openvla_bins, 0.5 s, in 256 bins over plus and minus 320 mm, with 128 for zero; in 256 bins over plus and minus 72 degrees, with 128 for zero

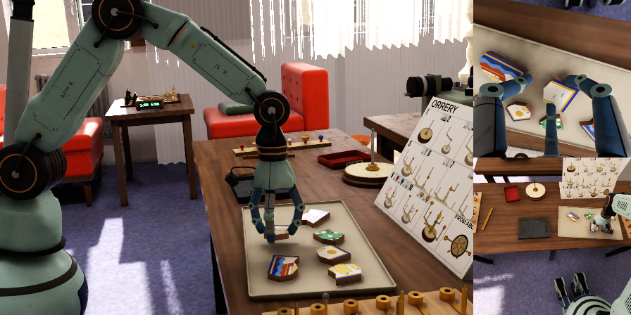R 80 149 1118, 4 98 17, 24 -18 96, 59, tips 0 -44 147, 30 15 148, -31 15 149. Base. Camera 1243, -6 -97 -25

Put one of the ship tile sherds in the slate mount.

127 112 147 130 142 132 79 128 128 128 128 128 128 128 128 128 128 128 128
